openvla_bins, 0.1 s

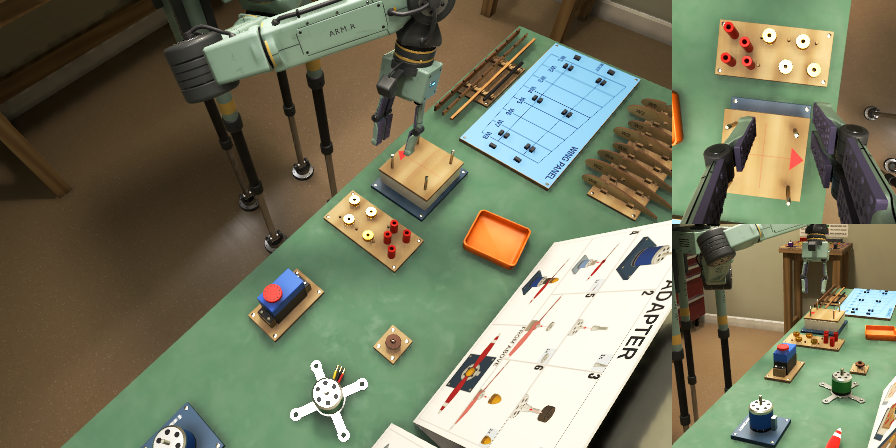R 107 -153 832, -9 72 68, -80 -47 38, 48. Camera 1648, -8 -53 -85

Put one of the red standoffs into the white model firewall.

124 144 119 123 121 121 44
